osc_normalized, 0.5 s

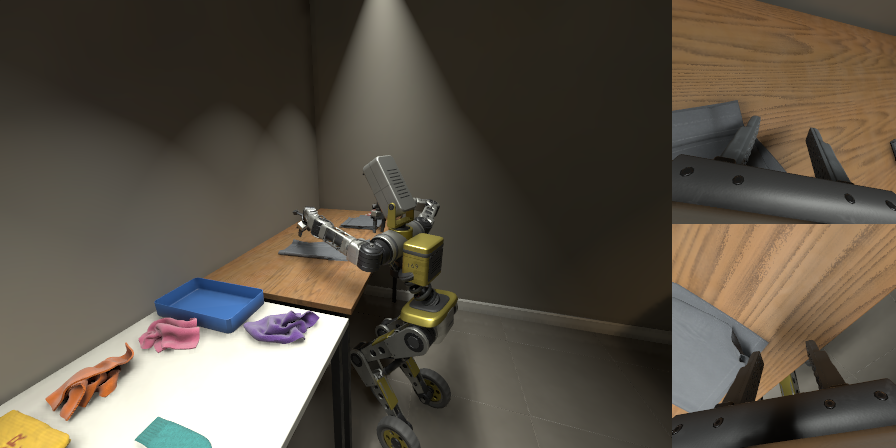R 358 -325 889, 4 13 -99, -26 -96 -14, 53. L 705 -40 890, 59 -30 -75, -9 -95 30, 58. Base. Camera -509 1044 1430, 63 -72 -29, -76 -65 -3

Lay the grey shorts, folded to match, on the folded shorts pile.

[0.004, -0.002, 0.236, -0.003, 0.009, 0.155, 0.03, -0.128, 0.007, 0.192, 0.040, 0.111, 0.034, -0.05, 0.000, 0.000, 0.000]
